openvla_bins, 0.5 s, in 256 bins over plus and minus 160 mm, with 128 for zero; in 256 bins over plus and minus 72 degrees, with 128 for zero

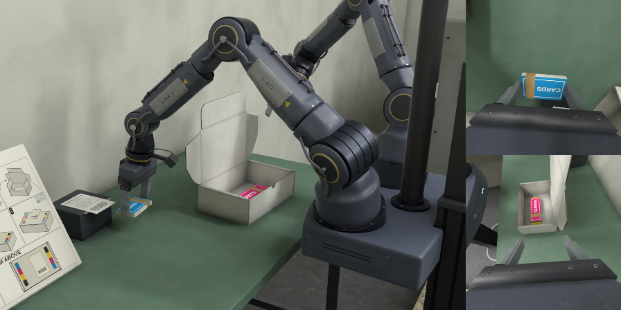R 148 -123 1793, -38 88 -27, -83 -20 52, 80. L -249 124 1500, -14 91 39, -37 31 -87, 84. Base. Camera 1483, 1 -94 -34

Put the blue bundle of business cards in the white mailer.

128 128 128 128 128 128 186 128 119 125 128 128 128 183 128 128 128
